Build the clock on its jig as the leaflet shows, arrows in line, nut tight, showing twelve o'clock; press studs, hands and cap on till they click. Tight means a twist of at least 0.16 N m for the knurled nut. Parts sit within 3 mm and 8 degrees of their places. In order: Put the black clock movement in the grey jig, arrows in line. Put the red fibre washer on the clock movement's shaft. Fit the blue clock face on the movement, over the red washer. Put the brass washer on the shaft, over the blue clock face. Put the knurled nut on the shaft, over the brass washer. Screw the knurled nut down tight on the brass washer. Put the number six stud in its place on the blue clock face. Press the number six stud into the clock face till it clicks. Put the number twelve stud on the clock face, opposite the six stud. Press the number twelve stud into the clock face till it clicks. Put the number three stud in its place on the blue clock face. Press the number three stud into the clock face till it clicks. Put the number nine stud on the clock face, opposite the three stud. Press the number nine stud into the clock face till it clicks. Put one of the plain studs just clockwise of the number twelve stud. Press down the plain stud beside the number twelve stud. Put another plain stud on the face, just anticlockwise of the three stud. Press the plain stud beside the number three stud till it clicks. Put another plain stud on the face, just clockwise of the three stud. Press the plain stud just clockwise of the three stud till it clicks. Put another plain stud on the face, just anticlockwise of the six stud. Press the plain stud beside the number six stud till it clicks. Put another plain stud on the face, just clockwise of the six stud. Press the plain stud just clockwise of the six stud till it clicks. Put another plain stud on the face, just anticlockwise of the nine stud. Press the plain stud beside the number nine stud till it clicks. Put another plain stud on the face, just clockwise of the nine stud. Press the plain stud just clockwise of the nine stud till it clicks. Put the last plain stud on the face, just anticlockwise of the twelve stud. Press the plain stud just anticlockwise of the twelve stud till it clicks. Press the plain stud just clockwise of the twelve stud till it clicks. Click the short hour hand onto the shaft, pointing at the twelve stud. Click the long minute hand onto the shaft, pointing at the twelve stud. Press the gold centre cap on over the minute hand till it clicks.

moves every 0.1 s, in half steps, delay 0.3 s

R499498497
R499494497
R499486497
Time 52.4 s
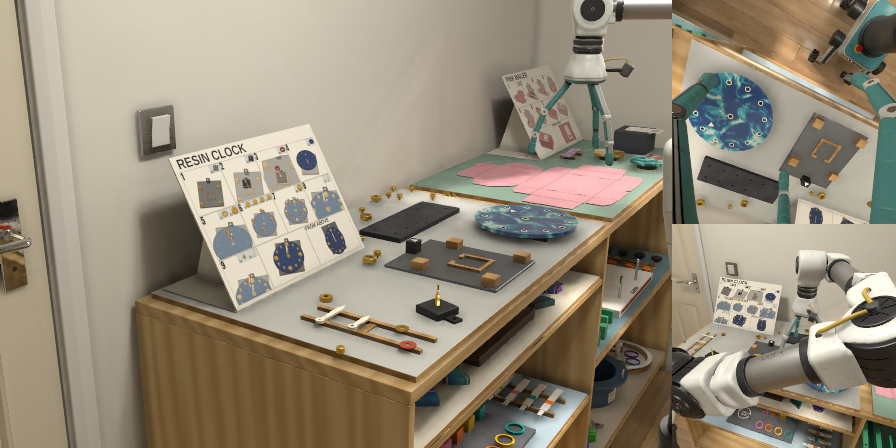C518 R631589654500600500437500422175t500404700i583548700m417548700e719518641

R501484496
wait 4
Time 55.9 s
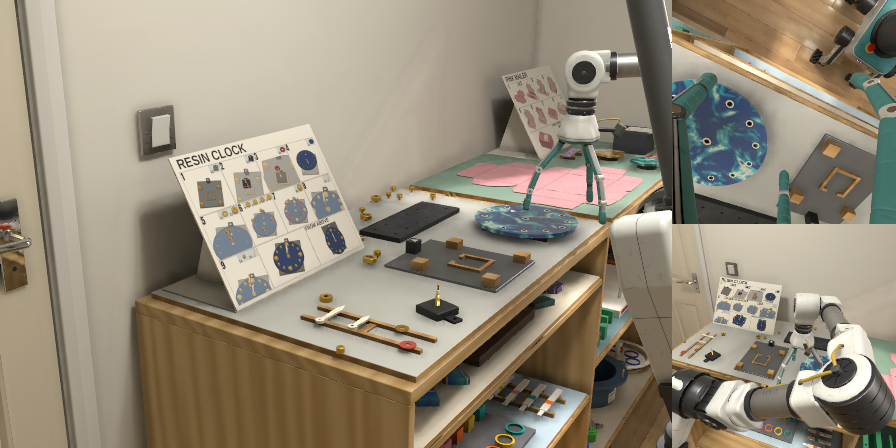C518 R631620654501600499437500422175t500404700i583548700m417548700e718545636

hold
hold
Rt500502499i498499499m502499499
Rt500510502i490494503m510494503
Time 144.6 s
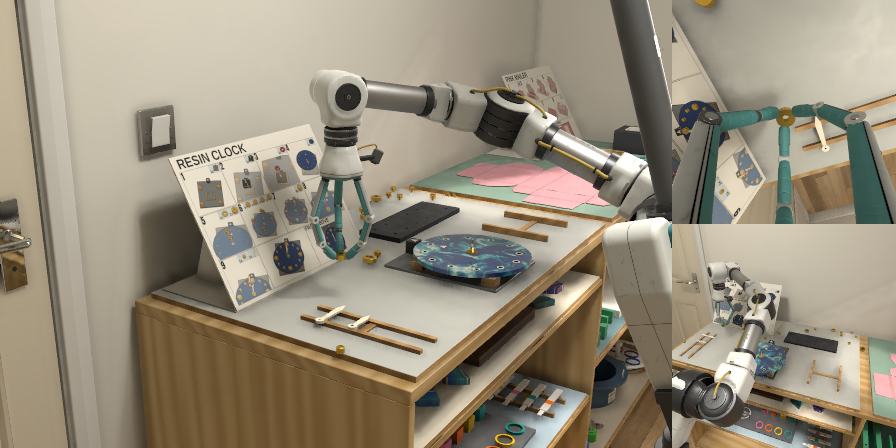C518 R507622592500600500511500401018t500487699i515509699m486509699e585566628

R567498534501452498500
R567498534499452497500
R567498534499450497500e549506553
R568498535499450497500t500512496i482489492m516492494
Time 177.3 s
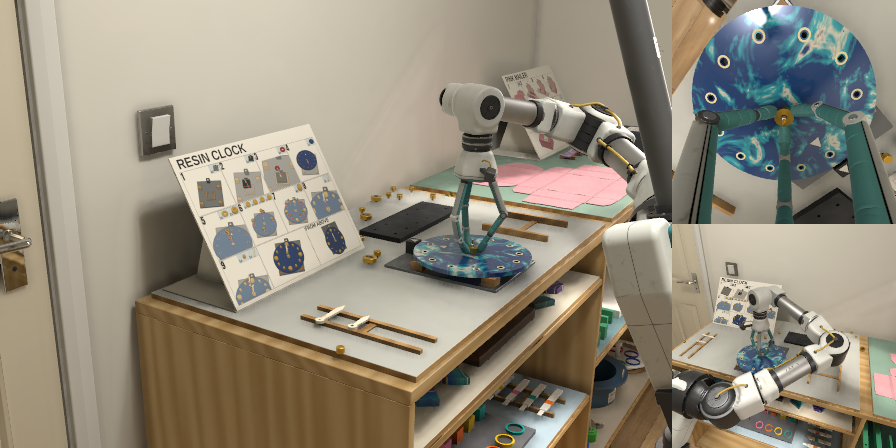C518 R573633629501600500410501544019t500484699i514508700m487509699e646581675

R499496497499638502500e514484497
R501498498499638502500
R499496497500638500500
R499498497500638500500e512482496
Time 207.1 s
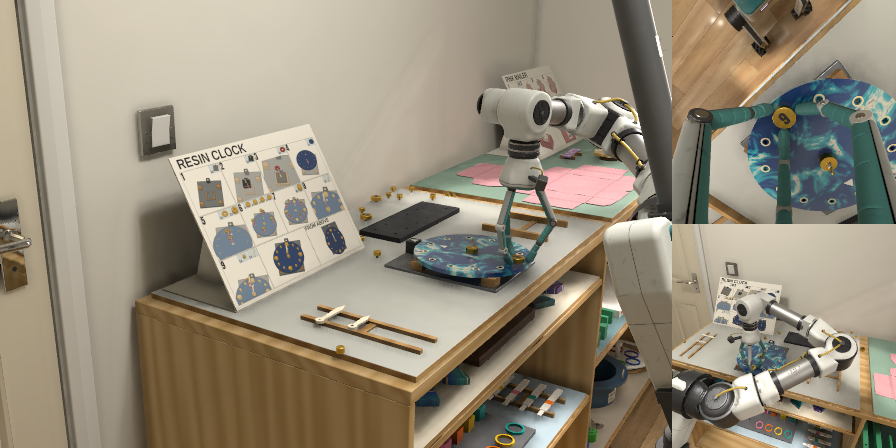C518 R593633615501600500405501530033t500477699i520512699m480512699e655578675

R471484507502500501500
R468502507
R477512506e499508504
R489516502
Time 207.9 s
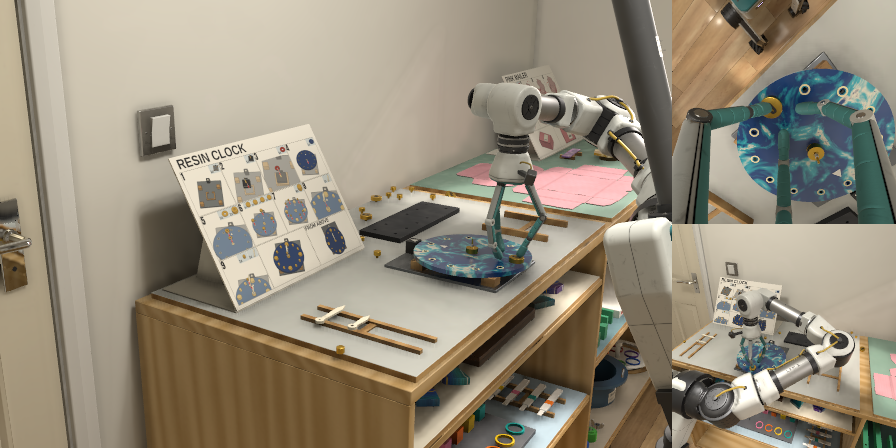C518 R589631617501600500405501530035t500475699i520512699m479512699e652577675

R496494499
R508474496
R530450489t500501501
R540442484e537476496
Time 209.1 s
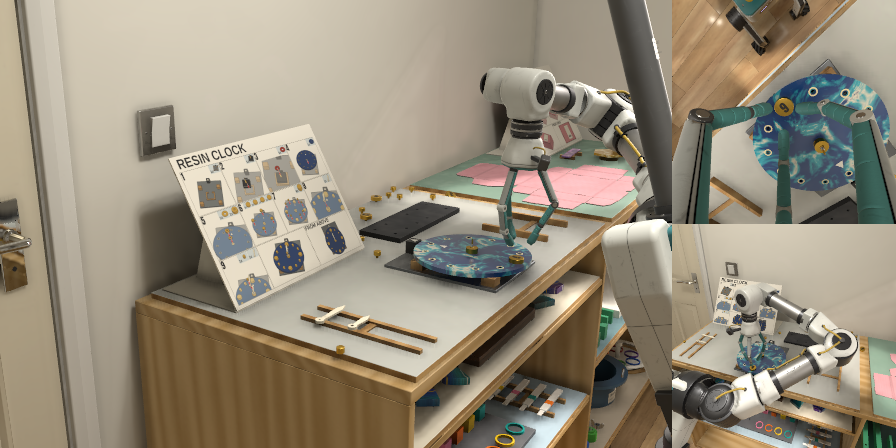C518 R593624615500600500405500530035t500476700i520512699m479512699e655573674

R501484496
hold
hold
hold
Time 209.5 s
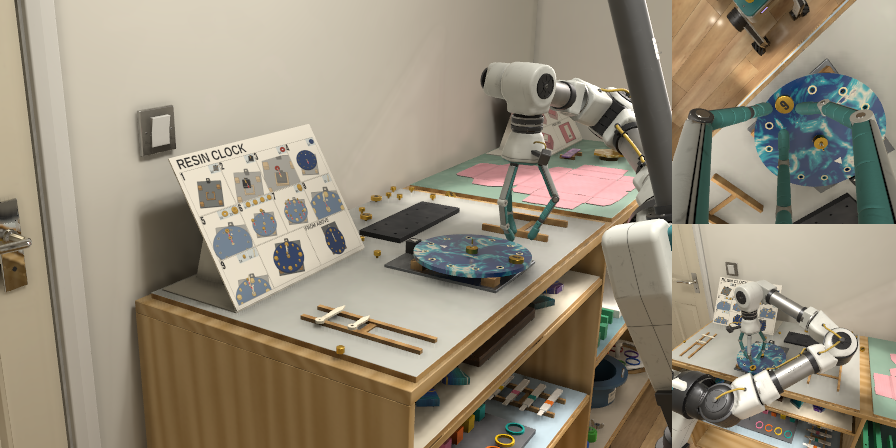C518 R593621615500600500405500530035t500476700i520512699m479512699e655572674

hold
B503494500
B507483500
B512469500
B516457500
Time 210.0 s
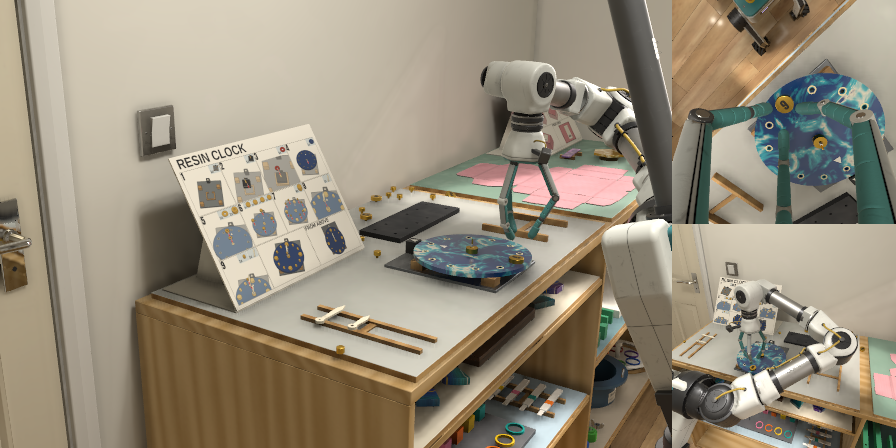C518 R593621615500600500405500530035t500476700i520512699m479512699e655572674

B520448500
B522443500
B524441501
B524441501
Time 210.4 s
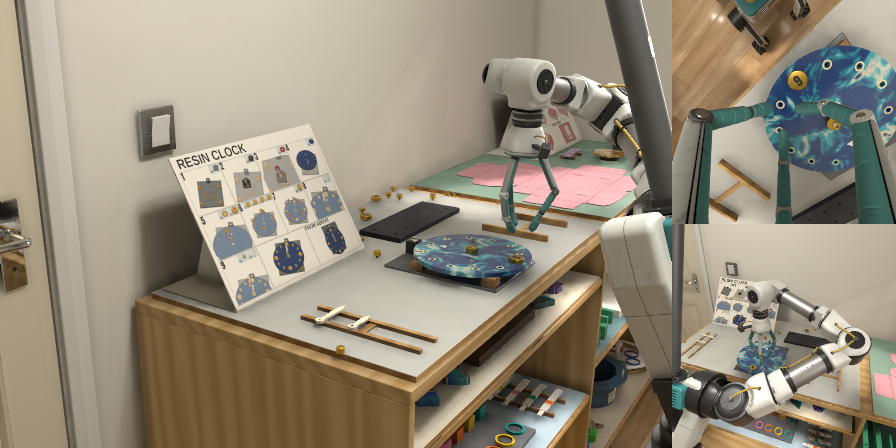C518 R597621629500600501405500530035t500476700i520512699m479512699e660573685

B523443500
B521448500
B518456500
B513466500
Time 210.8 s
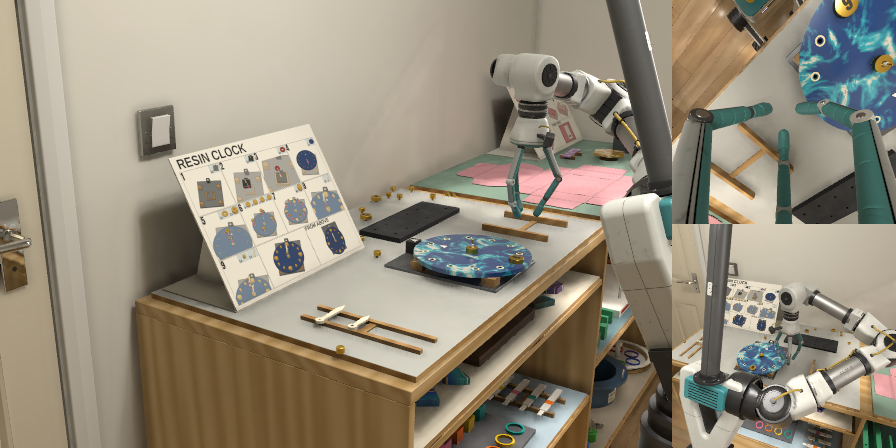C518 R606621656500600500405500530035t500476700i520512699m479512699e668573711

B509477500
B504489500
hold
hold
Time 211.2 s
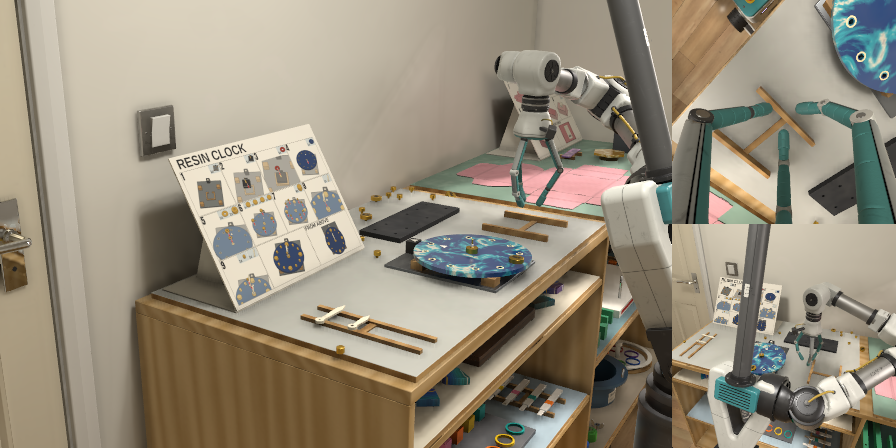C518 R612621674500600500405500530035t500476700i520512699m479512699e672572730

hold
hold
hold
hold
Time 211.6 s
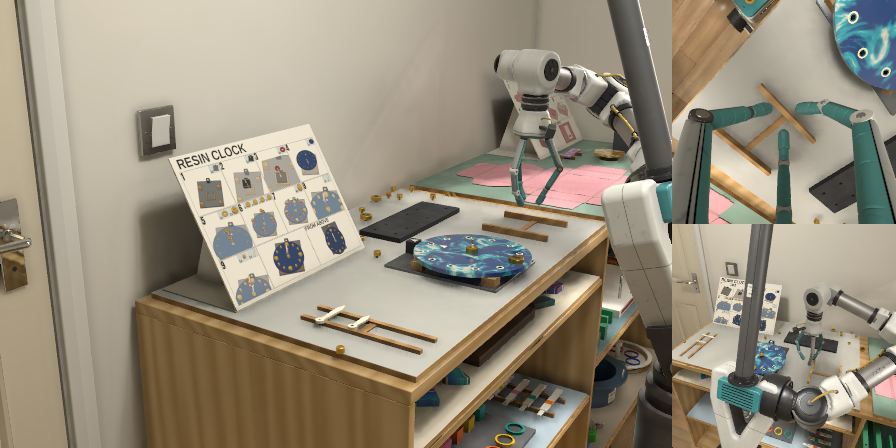C518 R611621674500600500405500530035t500476700i520512699m479512699e672571732

hold
hold
hold
R475500507500506500500t500498500i502501500m499501500
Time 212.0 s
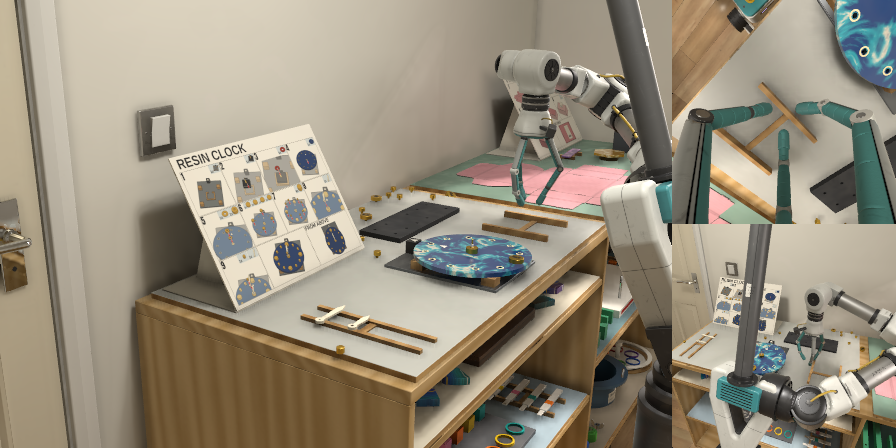C518 R612621675500600500405500530035t500476700i520512699m479512699e674572733

R446504519500512500500t500497500m498502500
R408508534500520500500i502501500
R384510544500526500500m499501500e440502492
R371510549500530500500e430500488
R364510552502530501500e425500485
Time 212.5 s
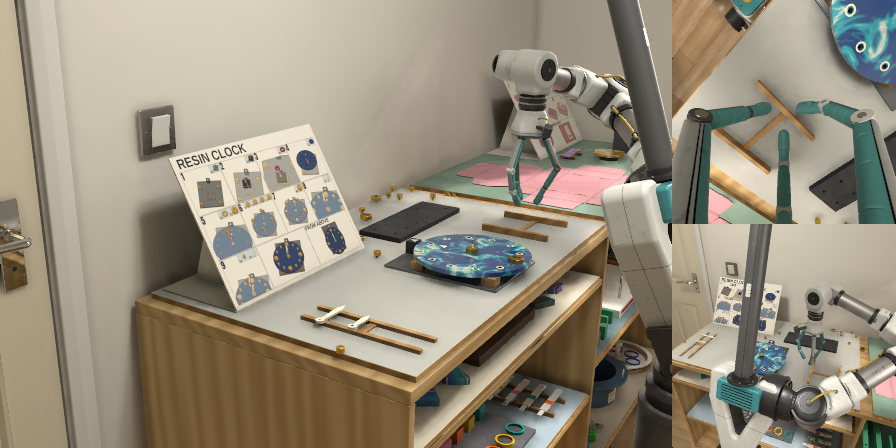C518 R609621676500600500405500532038t500475700i522512700m478512699e672572733

R362512553502530501500e419500480
R360514554502530501500
R360512554503532502500
R360512554502532504500
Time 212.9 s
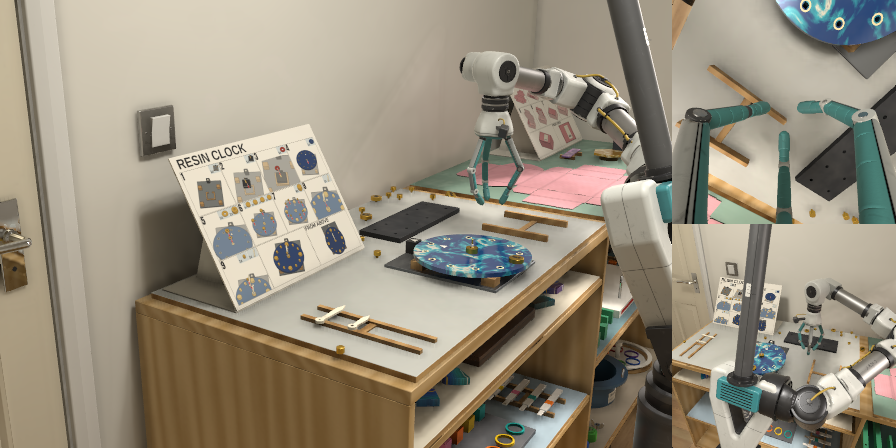C518 R589623684501600499411501546040t500473700i523513700m477513700e660572731

R360512554502532504500
R362512555502532504500
R363510554503532502500e401504446
R362510553502530501500e395506434
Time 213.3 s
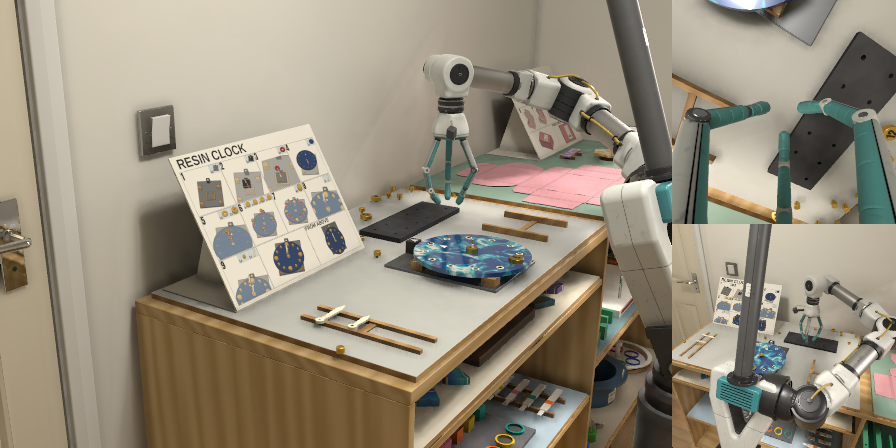C518 R567625693501600499421501561040t500473700i523513700m477513700e646572726

R364512552503530502500
R371516549503528502500
R394526541503524502500
R419534529502518504500
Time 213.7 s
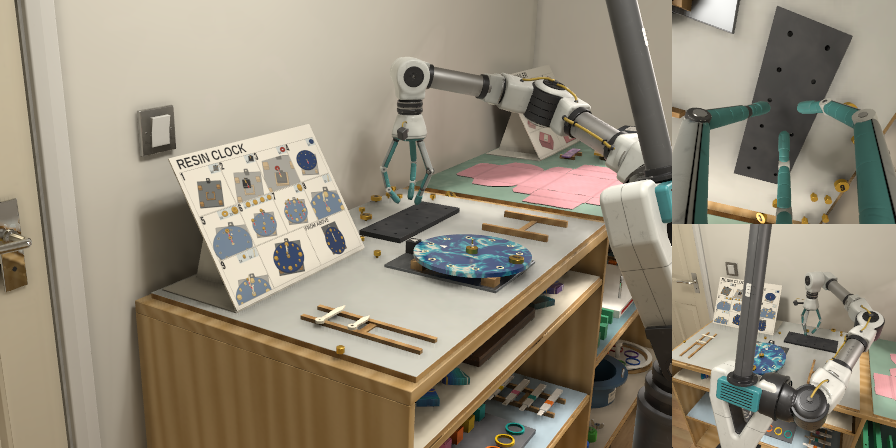C518 R544628702501600499433502574040t500473700i523513700m477513700e629573718

R453530516502512504500
hold
hold
hold
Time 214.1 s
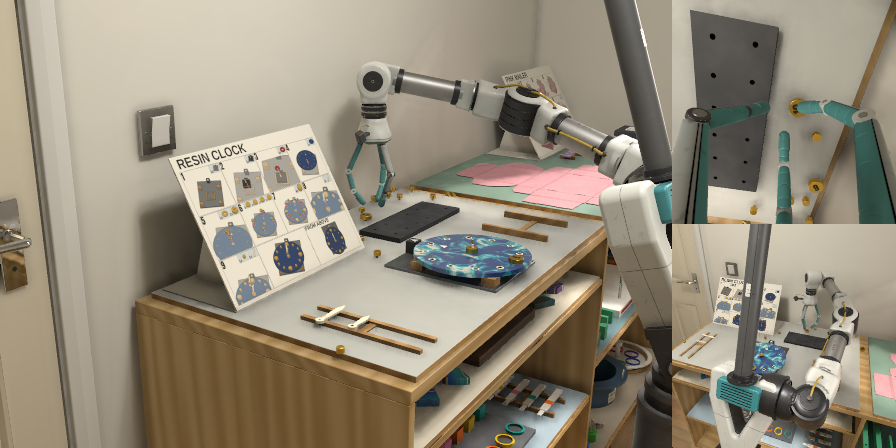C518 R526632709502600499444502583040t500473700i523513700m477513700e613577705

hold
R500514500
R499526502
R499536502
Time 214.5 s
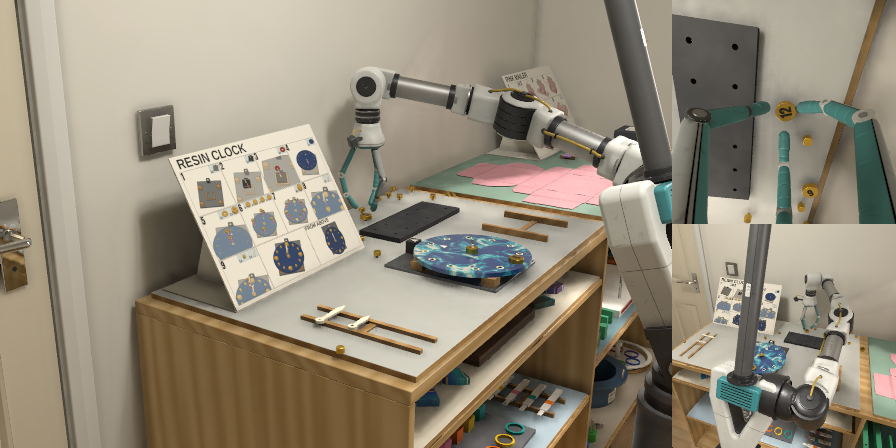C518 R523634711500600500446500584040t500473700i523513700m477513700e611578704

R498534499
R501522498
hold
hold
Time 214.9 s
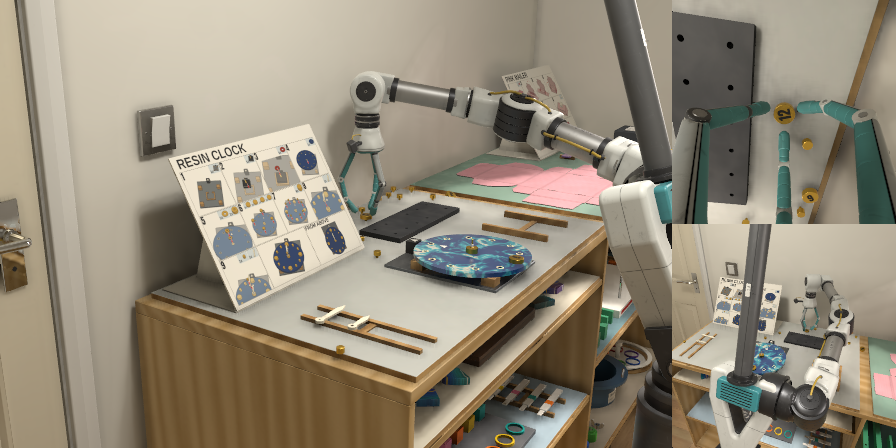C518 R522638711500600500446500584040t500473700i523513700m477513700e611580705

hold
R501498496
hold
Rt500506500i496498500m504497500
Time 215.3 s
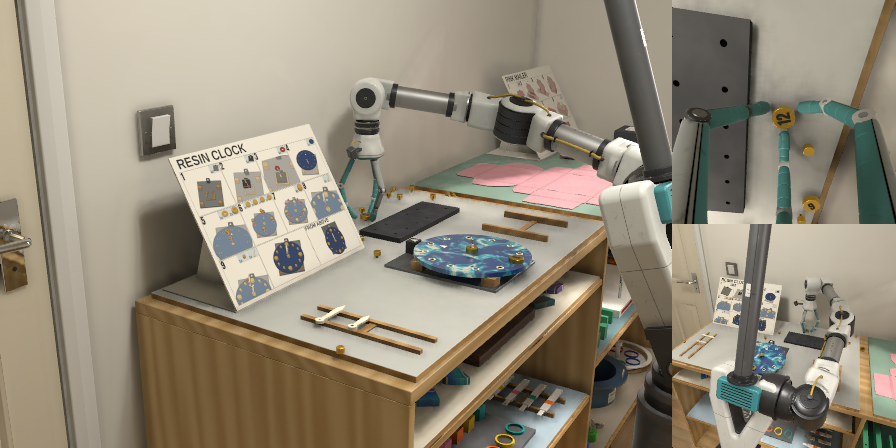C518 R522641712500600500446500584040t500473700i523513700m477513700e611581706

hold
Rt500506500i496498500m504497500
Rt500506500i496498500m504498500
Rt500506500i496498500m504498500
Rt500501500i496497500m501500500
Rt500504499i497498499m504497499
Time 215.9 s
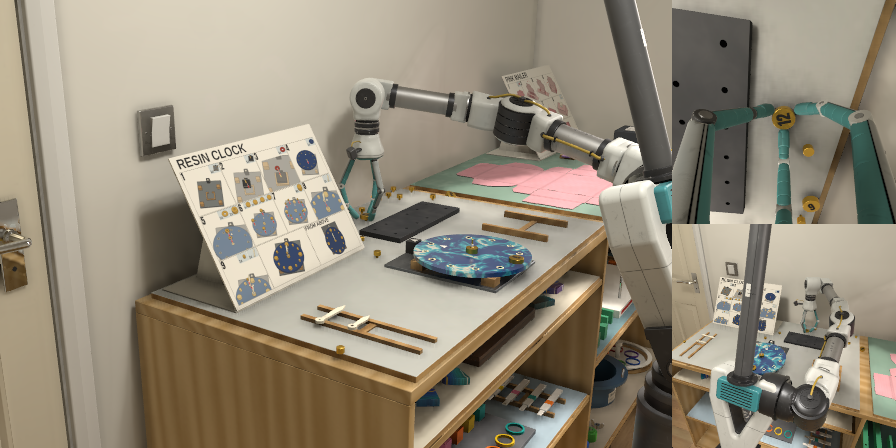C518 R522641711500600500446500584029t500480700i519511699m481511700e611581706

Rt500508497i492495497m509494497
Rt500510496i490495496m511493496
Rt500509497m511493496
R502486497i491494497
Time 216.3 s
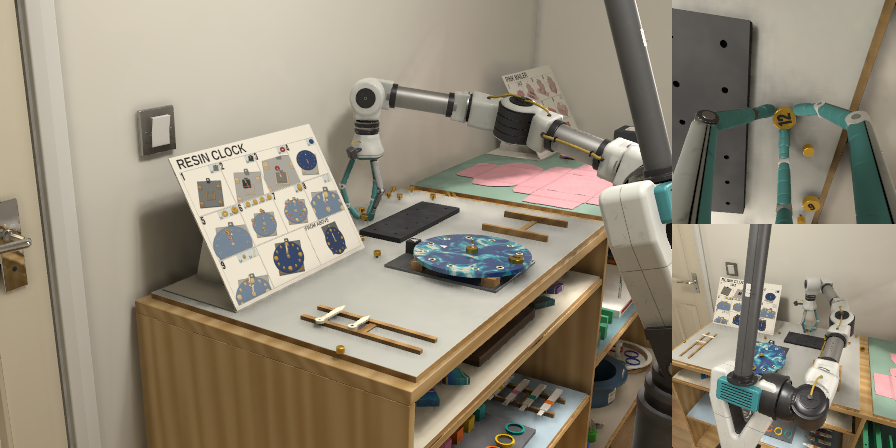C518 R522641711500600500446500584026t500482700i517510700m482511700e611581705

R502468497
R503448492500504500500
R506434487500514500500
R510436478500526500500
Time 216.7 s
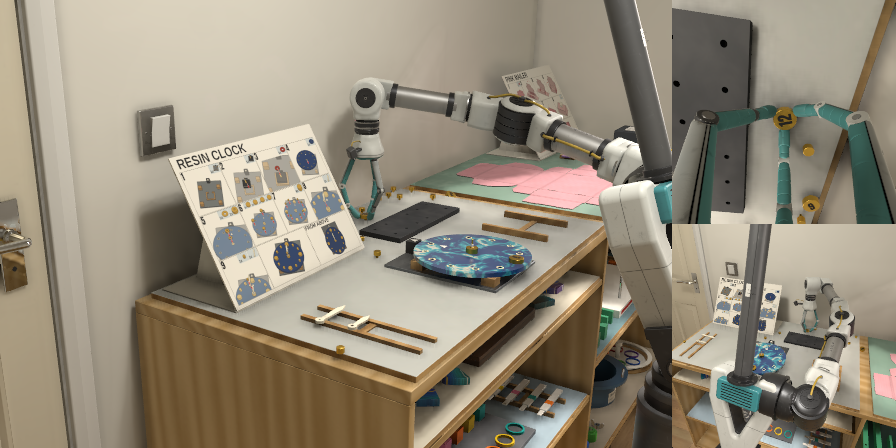C518 R522640711500600500446500584025t500483699i516510699m483511700e611581705

R512450472500538500500
R517470465501546498500
R518482464501550498500
R519490462500550500500
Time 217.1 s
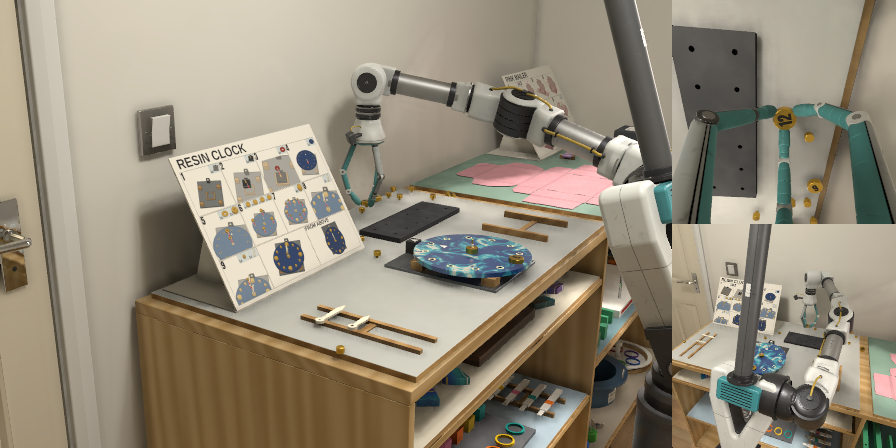C518 R523631710500600500454500589025t500483699i516510699m483511700e611577704

R519492462500550500500
R516494463500550500500
R516494463500550500500
R516496463500550500500
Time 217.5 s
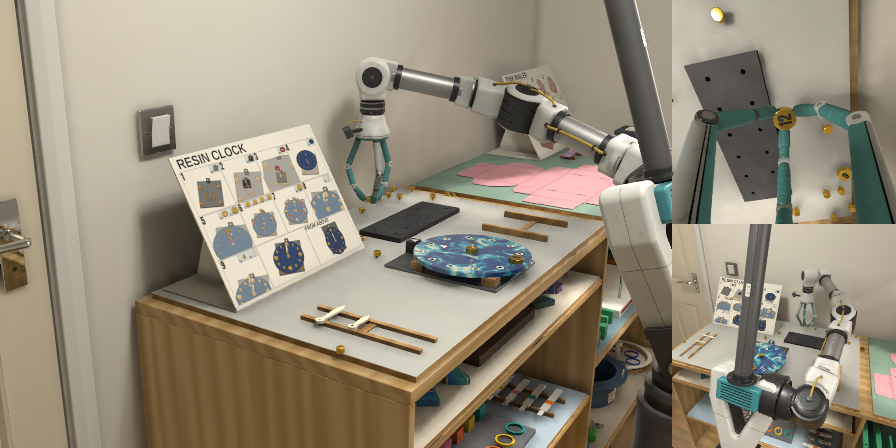C518 R526628704500600500480500598025t500483699i516510699m483511700e613574705

R518496464500550500500
R518498464500550500500
R517498461498550499500
R517498461498550499500e508494503
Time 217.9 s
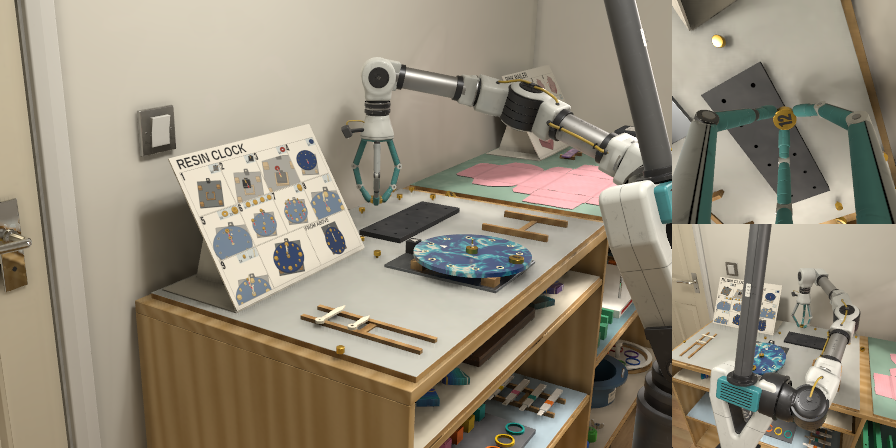C518 R528627699500600500508500600025t500483699i516510699m483511700e615573706

R519498462498550499500
R518498464500550500500
R518498464500550500500
R516498463500550500500
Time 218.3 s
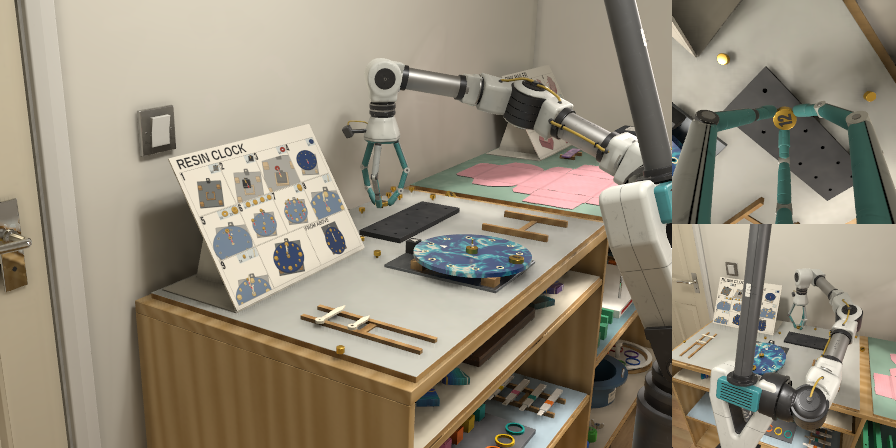C518 R531627693501600500535500594025t500483699i516510699m483511700e617572708

R517498461500550500500t500507498i490495497m511492496
R517496461500552500500
R518498464500552500500
R518498464500550500500
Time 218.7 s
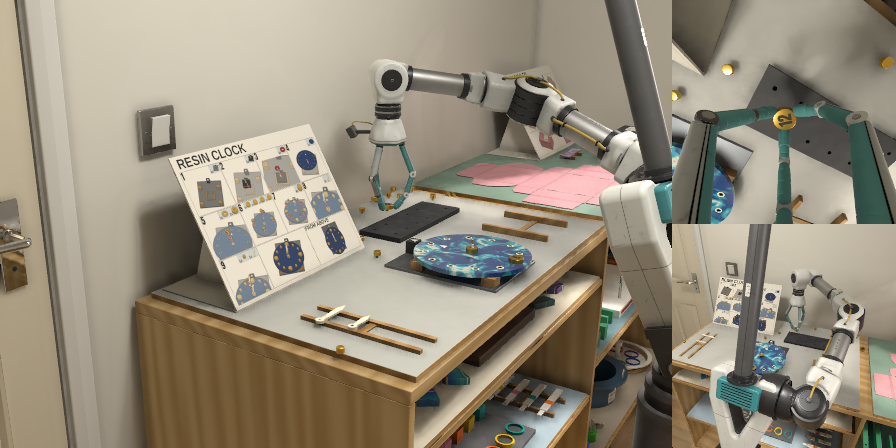C518 R533627687500600500560500580025t500483699i516510699m483511700e619570708

R516498463500550500500
R516498463500550500500
R516498463500550500500
R518498464500550500500
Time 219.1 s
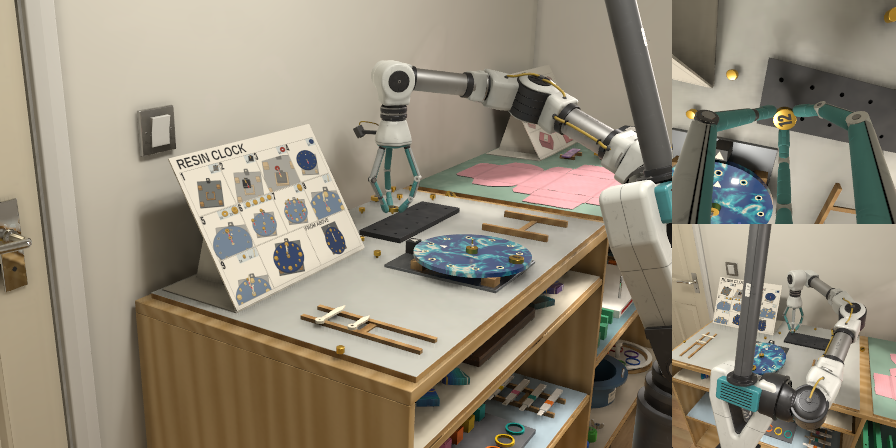C518 R536627682500600500580500560025t500483699i516510699m482510700e620569709

R518496464500550500500
R518498464500550500500e503484495
R516498463500550500500m512493496e503486495
R516498463500550500500
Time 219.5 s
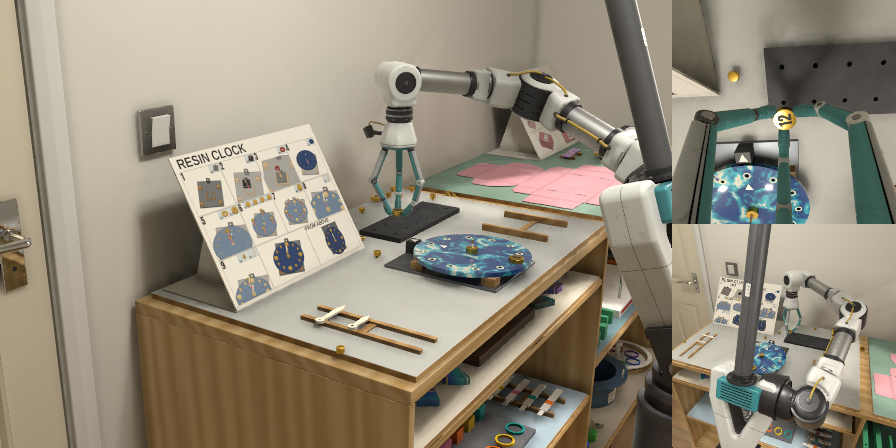C518 R539627676500600500594500535025t500483699i516510699m482510700e621567709

R517496461498550499500
R518498464498552499500
R516498463500552500500
R516498463500550500500
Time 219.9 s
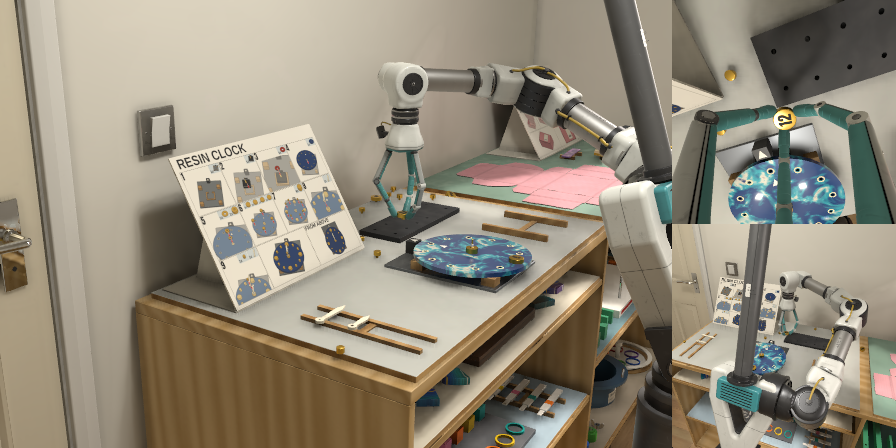C518 R541627671500600500600500507025t500483699i516510699m483510700e622564708

R517498461500550500500
R518498464500550500500
R518498464500550500500
R516498463500550500500
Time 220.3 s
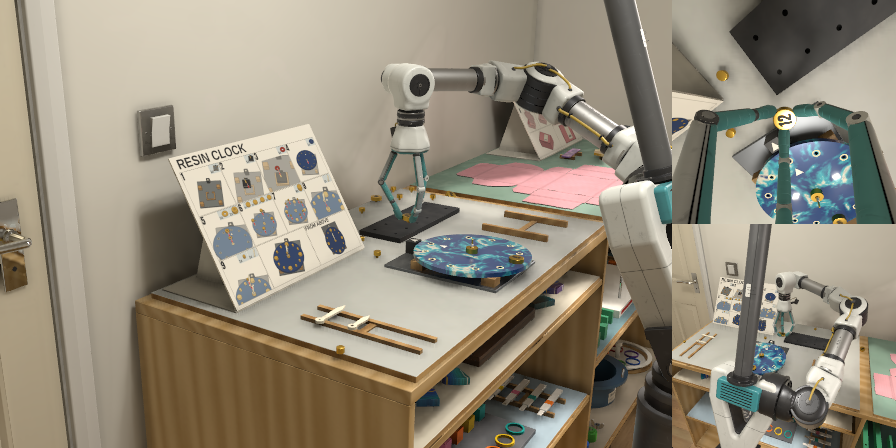C518 R544627665500600500598500478025t500483699i516510699m483510700e622562707

R517498461500550500500
R516498463500550500500
R516498463498550499500e502480487
R518498464498550499500e504480488
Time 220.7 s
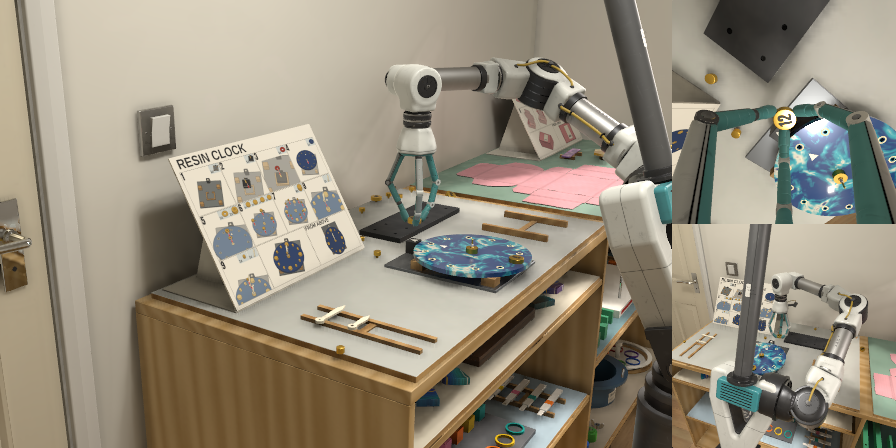C518 R547627659500600500588500452025t500483699i516510699m483510700e623560706

R518498464500550500500
R519500462500550500500
R516500463500550500500
R516500463500550500500
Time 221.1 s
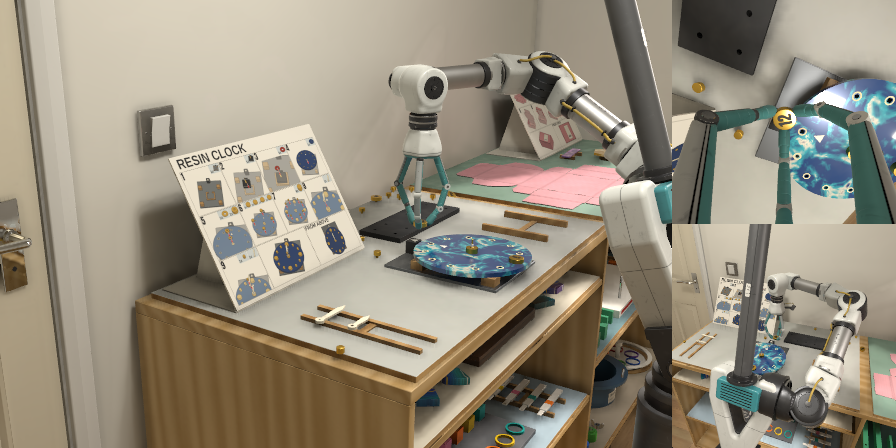C518 R549627654500600499571499429025t500483699i516510699m483510700e624556704

R516502463500550500500i491494496m513493495
R517508465500548500500
R516514467498544499500
R513514475498534499500
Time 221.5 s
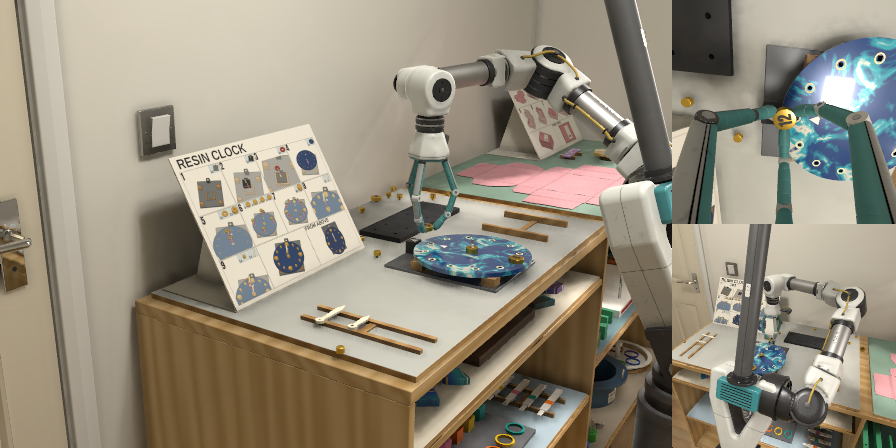C518 R552628648500600500548500412025t500483699i516510699m483510700e624553701

R506510485
hold
Rm511492496
hold
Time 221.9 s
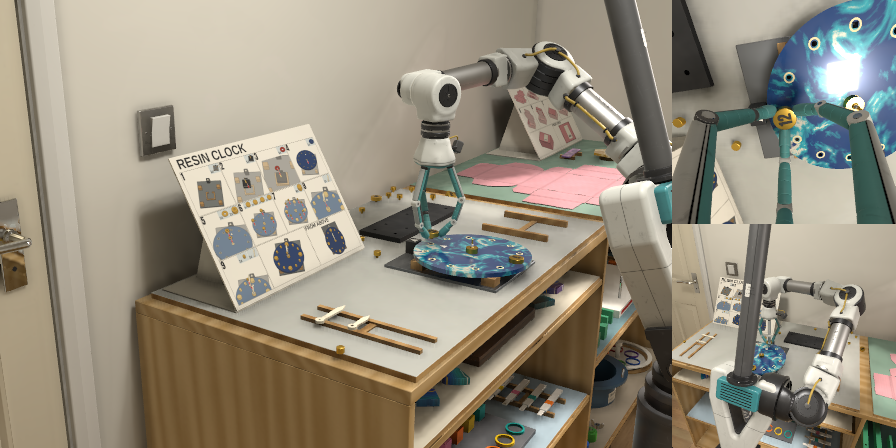C518 R554630643500600499526499404025t500483699i517509699m484511699e624551699

hold
R501502498500502500500
R500506500500504500500
R498510499
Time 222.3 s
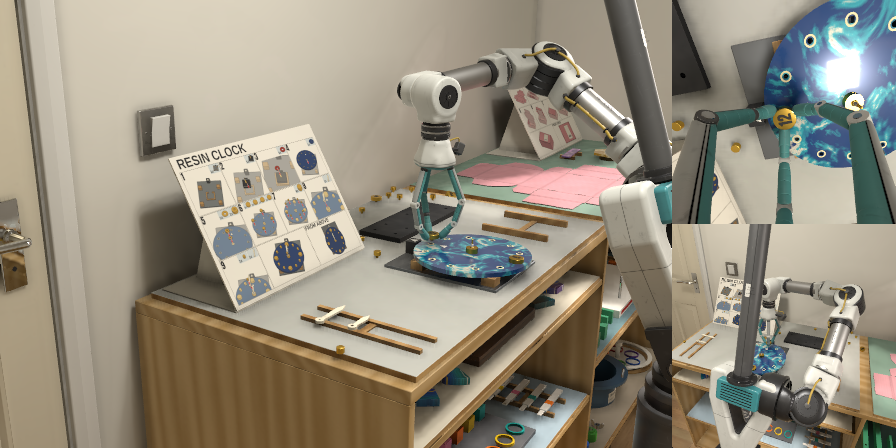C518 R554630643500600499524499403025t500483699i517509699m483510699e624551699

R498510499i490496497
R499510497
R499508497
R499506497
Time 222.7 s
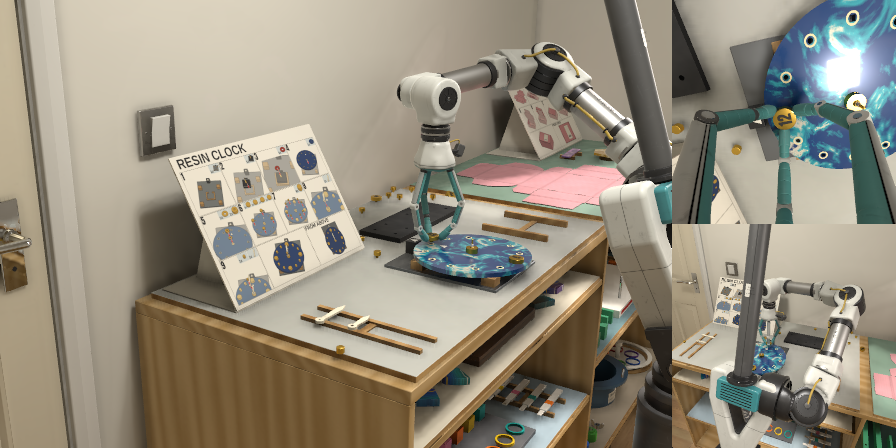C518 R554631643500600499523499403025t500483699i517509699m483510699e624551699

hold
hold
Ri489495497
Rm512492495
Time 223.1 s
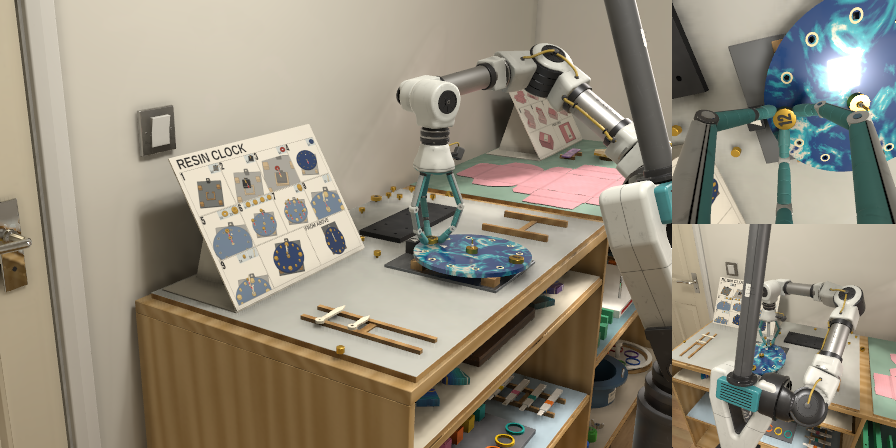C518 R554633643500600499523499403025t500483699i516510699m483510699e623552700

Rt500508498
Rt500504499i494497498m506496498
Rt500500499i500500499m500500501
Rt500499500i501501500m499501500
R501496498t500498500i502501500m499501500
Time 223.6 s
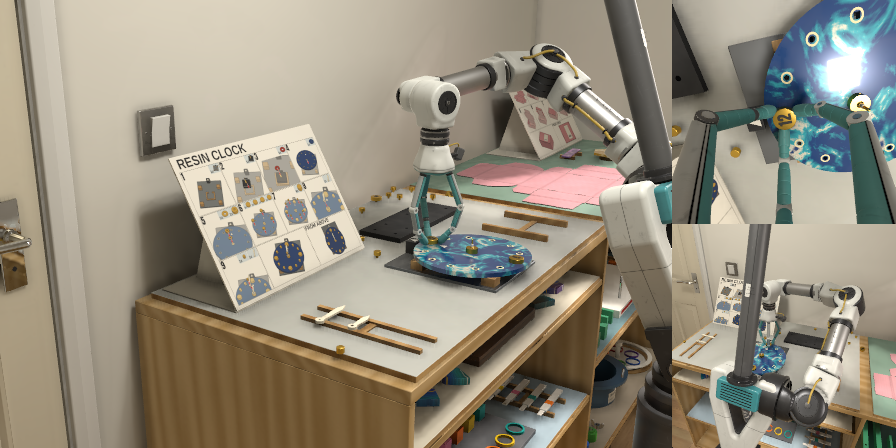C518 R554633643500600499523499403025t500483699i516510699m483510699e623552700

Rt500498500i502501500m499501499
Rt500497500i502501500m498501500
Rt500496500
Rm499500500
